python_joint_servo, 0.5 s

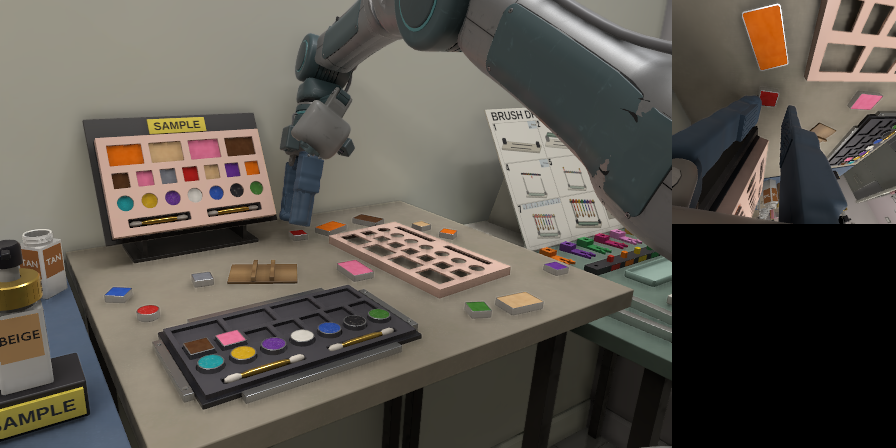R joints 35 58 49 15 89 -94, 617 -333 40, -8 37 -93, -82 50 27, 29. Torso joints 121. Base. Camera 132 315 291, 51 -80 -31, -84 -55 2
arm.servo_j([0.611, 1.020, 0.849, 0.258, 1.561, -1.636])
arm.gripper.move(0.029)
torso.move(0.121)
base.move(0.000, 0.000, 0.000)

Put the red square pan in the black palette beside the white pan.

arm.servo_j([0.612, 1.040, 0.820, 0.285, 1.559, -1.632])
